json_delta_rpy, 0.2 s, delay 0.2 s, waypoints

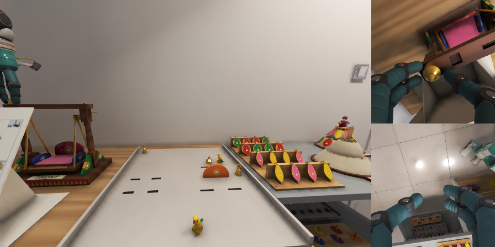R 363 -407 328, 1 1 -100, -65 76 0, 29, tips 0 -24 145, 12 23 146, -12 23 147. L 54 772 285, 0 0 -100, 34 -94 0, 30, tips 0 24 145, 12 -23 146, -12 -23 147. Base. Head 46 11. Camera 173 67 285, 68 70 -20, 72 -70 0

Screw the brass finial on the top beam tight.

{"right": {"position": {"x": 0.0, "y": 0.5, "z": 0.2}, "thumb": {"thumb_x": 0.0, "thumb_y": -0.2, "thumb_z": 0.3}, "index": {"index_x": 0.0, "index_y": 0.3, "index_z": 0.1}, "middle": {"middle_x": 0.0, "middle_y": 0.3, "middle_z": 0.1}}, "left": {"position": {"x": 0.6, "y": 0.6, "z": 3.9}, "rotation": {"roll": 0.0, "pitch": 0.0, "yaw": 39.9}, "thumb": {"thumb_x": 0.0, "thumb_y": 0.2, "thumb_z": 0.0}, "index": {"index_x": 0.0, "index_y": 0.6, "index_z": 0.0}, "middle": {"middle_x": 0.0, "middle_y": -1.0, "middle_z": -0.1}}, "base": {"forward": 0.2, "left": 0.0, "turn_left": 0.0}, "head": {"pan": -0.2, "tilt": 0.0}}
